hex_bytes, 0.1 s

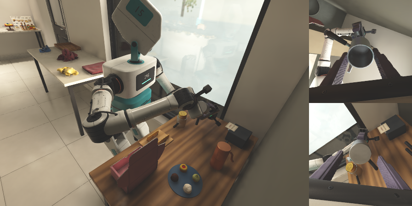R 251 413 631, 51 55 66, 33 58 -74, 90. L 304 469 699, -55 -59 -60, 75 -66 -3, 65. Base. Camera 715, 4 54 84, 100 -6 0

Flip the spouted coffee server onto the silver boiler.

8008008008008008004B38097FB80980080080091C800800800
